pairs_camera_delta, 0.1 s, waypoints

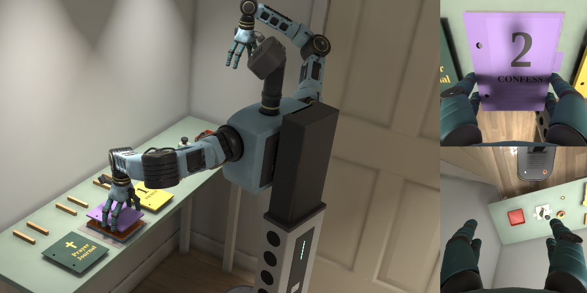R 90 -338 2073, -8 87 48, -69 30 -66, 112, tips 19 -66 131, 19 66 131, -19 66 131, -19 -66 131. L -323 230 1719, -8 87 48, 49 -39 78, 111, tips 19 63 131, 19 -64 130, -19 -64 130, -19 63 131. Base. Camera 1104, 8 -87 -48

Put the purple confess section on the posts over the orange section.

R: position x=+0 y=+0 z=+0 rotation rx=+0.0 ry=+0.0 rz=+0.1 thumb thumb_x=+0 thumb_y=+0 thumb_z=+0 index index_x=+0 index_y=+0 index_z=+0 middle middle_x=+0 middle_y=+0 middle_z=+0 ring ring_x=+0 ring_y=+0 ring_z=+0 | L: position x=-1 y=+5 z=+5 grip=-15 thumb thumb_x=+0 thumb_y=-15 thumb_z=+3 index index_x=+0 index_y=+22 index_z=+5 middle middle_x=+0 middle_y=+22 middle_z=+5 ring ring_x=+0 ring_y=-20 ring_z=+4 | base forward=+0 left=+0 turn_left=+0.0
